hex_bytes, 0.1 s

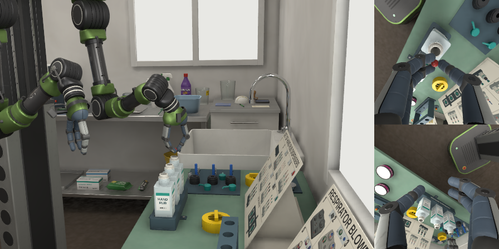R -331 310 1178, 0 100 0, -58 0 82, 41, tips 0 -30 145, 12 29 147, -12 28 146. L -48 382 1420, 0 100 0, 93 0 37, 4, tips 0 11 146, 12 -11 147, -12 -9 147. Base. Camera 592, 0 20 98, 100 2 0

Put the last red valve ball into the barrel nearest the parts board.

800800800800800800AC18008008008008008008008008008277FF82A800800800FFF800800800800800800800800800800800800
